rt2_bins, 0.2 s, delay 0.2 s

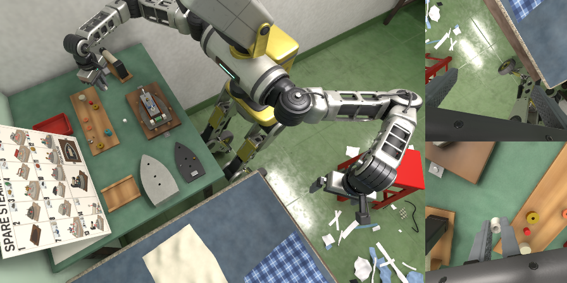R 444 -375 87, 0 -1 -100, 82 57 0, 14. L 90 479 147, 0 0 -100, 57 -82 0, 110. Base. Camera 463 395 863, -25 -35 -90, -79 61 -1

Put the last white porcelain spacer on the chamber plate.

0 100 155 139 128 128 125 254 128 128 128 128 128 128 0 128 128 128
